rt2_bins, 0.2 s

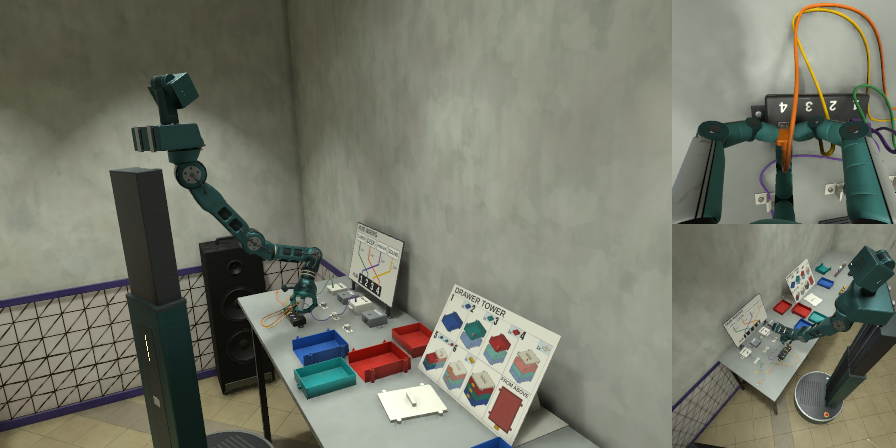R 391 -175 40, -11 20 -97, 81 58 3, 10, tips 0 -15 137, 15 9 138, -6 4 134. Base. Camera -775 -1511 825, 71 67 -23, 68 -73 -6

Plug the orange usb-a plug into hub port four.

0 128 127 129 128 128 128 255 128 128 128 128 128 128 129 127 127 128 128 128
